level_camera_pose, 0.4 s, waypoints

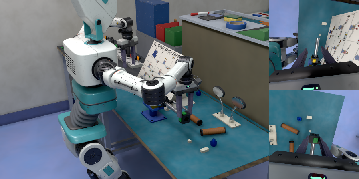R 204 756 1361, 0 100 -1, -91 0 -42, 45. L -67 684 1900, 1 100 -1, 76 0 65, 61. Base. Camera 930, -2 41 91, 100 5 0
R551689590500600499409500458045 L483671725501600499576500565061 B500500500

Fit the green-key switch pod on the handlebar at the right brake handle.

R541690612501600499409500458035
